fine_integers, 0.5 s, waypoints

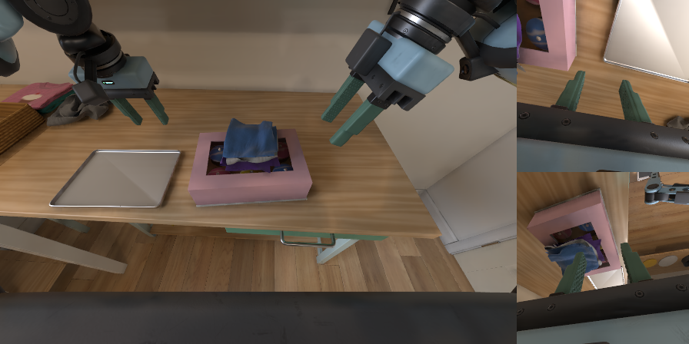R 434 -124 228, 0 35 -94, -100 0 0, 50. L 536 243 171, 21 -1 -98, -1 100 -1, 50. Base. Head 0 52. Camera 203 0 401, 62 0 -79, 0 -100 0
43380,-12369,22808,-20242,20304,3575,5049,53611,24277,17082,-114,29312,-187,5030,0,0,0,1,9082

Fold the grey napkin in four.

43402,-12319,22826,-20223,20257,3469,5049,53603,24294,17119,-105,29308,-186,5030,421,1836,0,-9,9081
